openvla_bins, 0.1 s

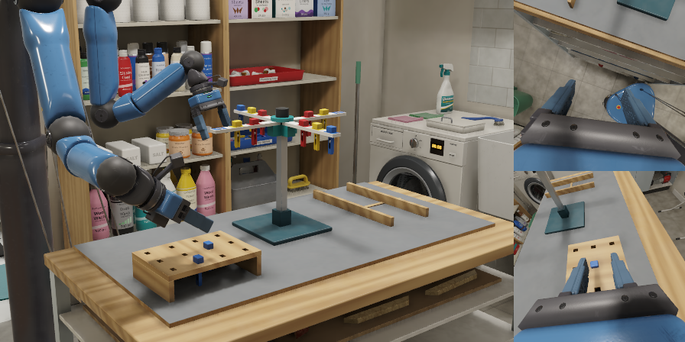R -121 106 1436, 66 43 62, 59 21 -78, 42. L -123 -119 2077, 33 94 3, -71 27 -65, 84. Base. Camera 612, 0 -97 -26

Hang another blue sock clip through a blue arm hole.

128 135 121 127 128 126 114 128 128 128 128 128 128 229 128 128 128
